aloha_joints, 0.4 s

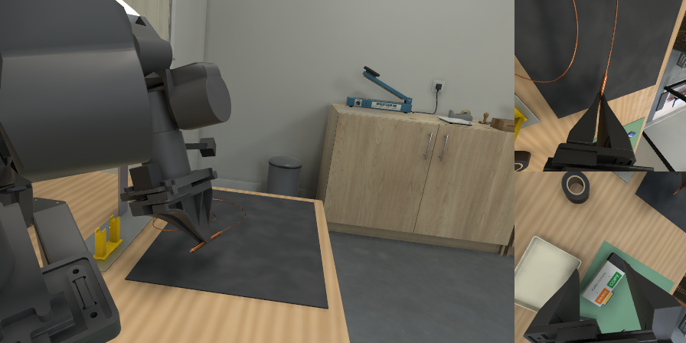R joints 35 9 104 57 70 84, 285 -22 109, -7 38 -92, 74 64 21, 75. L joints 15 -6 130 35 87 -94, 376 250 48, 32 -15 -94, 88 -31 35, 5. Camera 469 -233 293, -6 96 -29, 99 9 10
[0.261, -0.098, 2.271, 0.615, 1.511, -1.642, 0.07, 0.606, 0.161, 1.809, 1.002, 1.215, 1.458, 1.00]

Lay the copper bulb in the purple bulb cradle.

[0.193, -0.055, 2.073, 0.697, 1.502, -1.277, 0.02, 0.606, 0.161, 1.809, 1.002, 1.215, 1.458, 1.00]
